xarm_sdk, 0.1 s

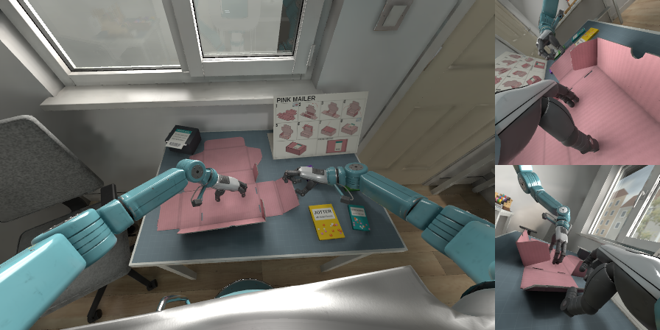R 451 -221 57, 0 60 -80, 52 68 51, 25, tips 19 20 105, 16 76 108, 6 44 74. L 467 5 17, 2 0 -100, -10 100 0, 81, tips 15 2 124, 21 -96 126, 4 -93 125. Base. Camera 132 -12 654, 60 -9 -80, -15 -99 0
right.set_servo_cartesian([451.1, -220.9, 56.6, 147.7, -18.1, 153.7])
right.set_gripper_position(218)
right.move_thumb(18.9, 20.2, 105.3)
right.move_index(16.1, 76.0, 107.7)
right.move_middle(6.3, 43.5, 74.0)
left.set_servo_cartesian([467.0, 4.9, 16.9, 179.9, 1.2, -174.4])
left.set_gripper_position(720)
left.move_thumb(15.1, 2.1, 124.2)
left.move_index(20.9, -95.7, 125.6)
left.move_middle(4.3, -92.8, 124.8)
base.move(0.0, 0.0, 0.0)

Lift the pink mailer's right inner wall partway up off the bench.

right.set_servo_cartesian([451.4, -211.8, 62.5, 146.4, -14.3, 153.6])
right.set_gripper_position(212)
right.move_thumb(17.4, 20.4, 105.6)
right.move_index(16.5, 75.8, 107.2)
right.move_middle(6.3, 43.5, 74.1)
left.set_servo_cartesian([462.7, 7.8, 4.6, 177.5, 0.3, -174.9])
left.set_gripper_position(759)
left.move_thumb(15.3, 2.3, 124.4)
left.move_index(21.6, -94.9, 125.9)
left.move_middle(5.3, -102.6, 126.8)
